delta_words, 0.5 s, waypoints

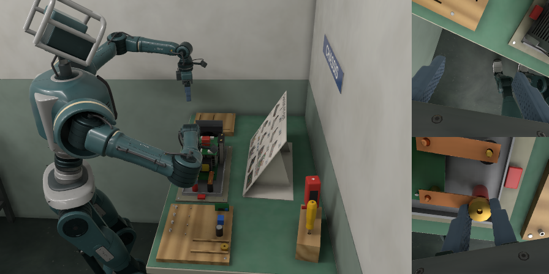R -88 941 1269, -1 100 1, 27 1 -96, 24. L -116 780 1699, 0 100 0, 11 0 -99, 84. Base. Camera 995, -2 51 86, 100 4 0

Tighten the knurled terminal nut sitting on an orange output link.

R right 3 down 1 away 1 tipnear 1 cw 67 close 24 L up 1 near 1 B500500500
